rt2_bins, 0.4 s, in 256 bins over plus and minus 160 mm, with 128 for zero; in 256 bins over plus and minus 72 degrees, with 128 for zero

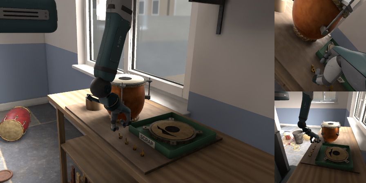R 423 85 832, 0 0 -100, 98 19 0, 13, tips 17 27 106, 17 67 108, 7 44 74. Camera -34 -671 1274, 55 78 -30, 82 -57 4

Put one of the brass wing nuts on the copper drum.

0 128 128 100 128 128 128 221 128 128 128 128 128 128 128 128 128
